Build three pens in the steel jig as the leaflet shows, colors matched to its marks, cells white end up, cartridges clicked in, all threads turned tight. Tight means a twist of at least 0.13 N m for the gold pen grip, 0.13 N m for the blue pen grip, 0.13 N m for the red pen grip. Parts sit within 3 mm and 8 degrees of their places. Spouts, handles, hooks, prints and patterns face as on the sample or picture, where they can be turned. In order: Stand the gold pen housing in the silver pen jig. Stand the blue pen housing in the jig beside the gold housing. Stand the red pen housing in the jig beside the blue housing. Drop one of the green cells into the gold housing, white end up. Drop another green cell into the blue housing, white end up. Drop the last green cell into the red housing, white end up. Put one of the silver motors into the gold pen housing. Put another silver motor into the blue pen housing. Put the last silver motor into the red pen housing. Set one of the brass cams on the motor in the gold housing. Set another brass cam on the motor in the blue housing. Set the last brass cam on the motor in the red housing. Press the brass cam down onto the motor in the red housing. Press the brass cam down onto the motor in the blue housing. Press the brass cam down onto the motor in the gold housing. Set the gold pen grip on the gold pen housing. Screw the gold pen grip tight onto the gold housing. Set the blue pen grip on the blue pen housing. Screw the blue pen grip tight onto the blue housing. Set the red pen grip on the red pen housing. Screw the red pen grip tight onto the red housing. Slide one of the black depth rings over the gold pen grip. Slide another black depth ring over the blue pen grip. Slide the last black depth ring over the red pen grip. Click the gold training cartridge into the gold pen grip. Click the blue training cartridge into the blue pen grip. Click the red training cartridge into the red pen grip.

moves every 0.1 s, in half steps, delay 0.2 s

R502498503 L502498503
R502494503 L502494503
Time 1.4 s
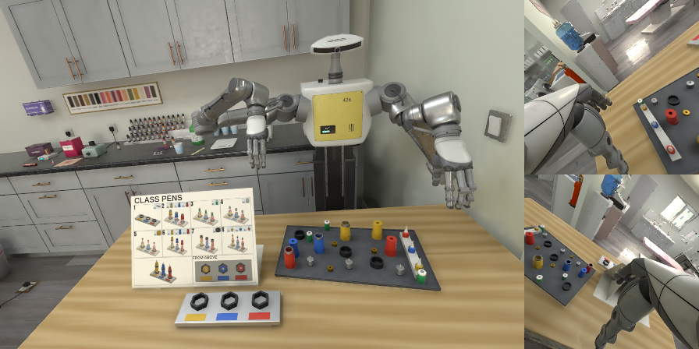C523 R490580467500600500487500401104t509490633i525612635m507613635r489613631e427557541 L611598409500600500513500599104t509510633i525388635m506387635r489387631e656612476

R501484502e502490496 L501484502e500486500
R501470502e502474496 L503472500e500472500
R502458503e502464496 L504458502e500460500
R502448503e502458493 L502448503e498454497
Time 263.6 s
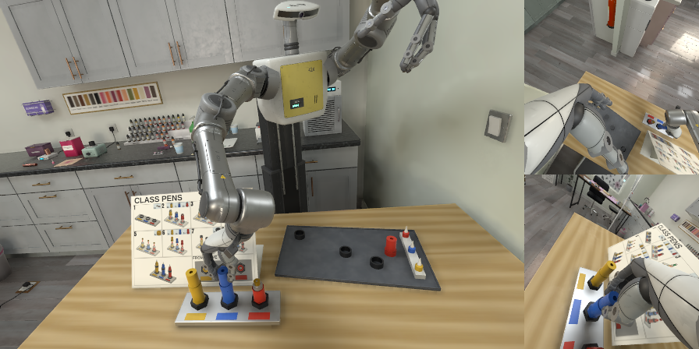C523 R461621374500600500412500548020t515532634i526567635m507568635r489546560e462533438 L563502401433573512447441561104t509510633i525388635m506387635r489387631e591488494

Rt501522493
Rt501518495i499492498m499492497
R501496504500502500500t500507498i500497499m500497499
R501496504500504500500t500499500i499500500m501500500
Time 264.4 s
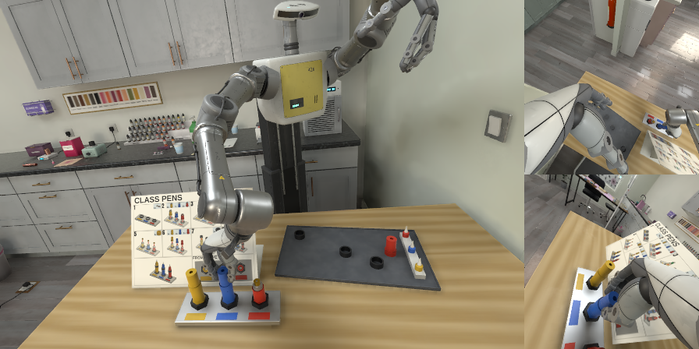C523 R461620374500600500413500550024t515530634i526568636m508570636r489546560e463534438 L563502401433573512447441562104t509510633i525388635m506387635r489387631e591488494

R501496504500462500500t500497499i499504499m500504499
R501496504500422500500t500498500
R499494506500400500500i500502500m500501500r500499501
R499494506500396500500r500498505
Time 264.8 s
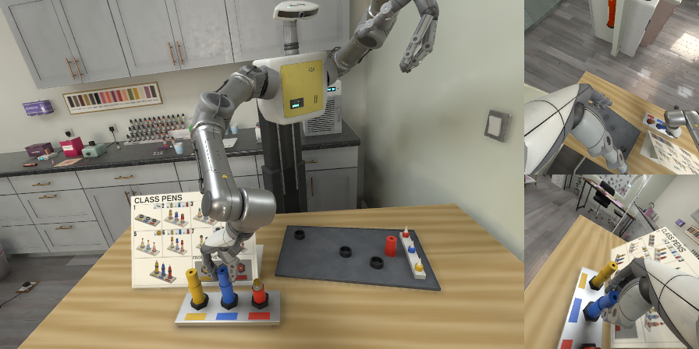C523 R461621374500600500403500525030t515527634i525572635m507574635r489546560e457528439 L563503401433573512447441561104t509510633i525388635m506387635r489387631e591488494

R501496504500398500500t500501500r500497507
R502498503500398500500r500498507
R502496503499398498500r500499505
R502496503499398498500r500500504
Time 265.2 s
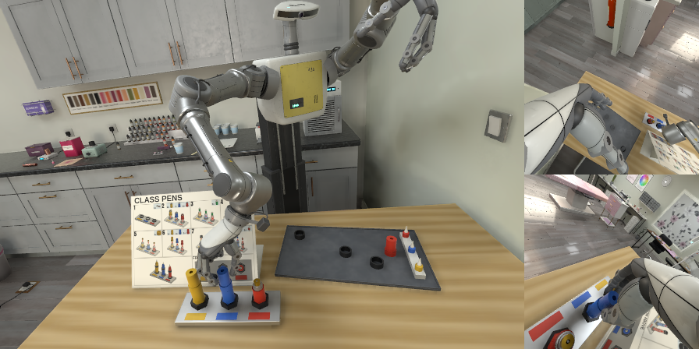C523 R461621374499600501413500451030t515528634i526573635m507574636r489543567e443517444 L563502402433573512447441562104t509510633i525388635m506387635r489387631e591488494

R500496503499396498500e445474534
R498496504499400498500
R500494503499418498500
R500496503499442498500
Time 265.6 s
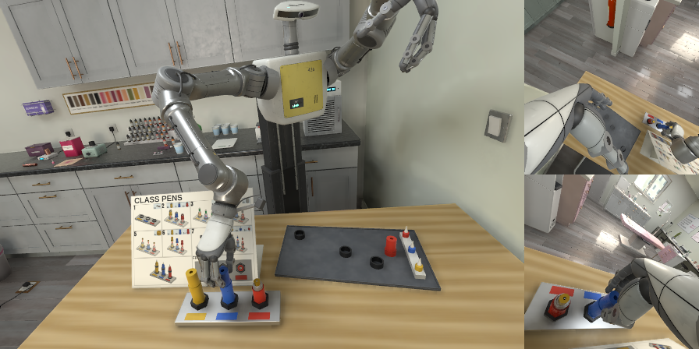C523 R461621375499600500470500405030t515528634i526573635m507573636r489543571e430511451 L563502401433573512447441562104t509510633i525388635m506387635r489387631e591488494

R500496503500452497500
R500498503500456497500e495502504
R499496498499464498500
R499494498497482500500
